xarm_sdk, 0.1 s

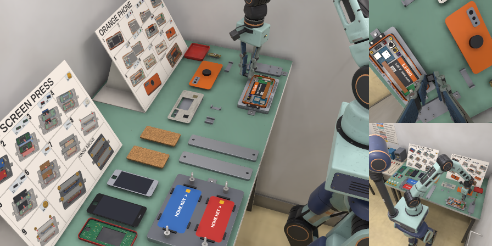R 413 -347 51, 1 -1 -100, 96 -29 1, 19. Base. Camera 177 984 933, 25 -72 -64, -94 -34 2
arm.set_servo_cartesian([412.5, -347.5, 50.5, 179.5, 0.3, 72.9])
arm.set_gripper_position(118)
base.move(0.0, 0.0, 0.0)

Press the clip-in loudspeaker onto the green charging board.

arm.set_servo_cartesian([376.6, -351.3, 52.8, 180.1, 0.5, 83.5])
arm.set_gripper_position(90)
base.move(0.0, 0.1, 0.0)
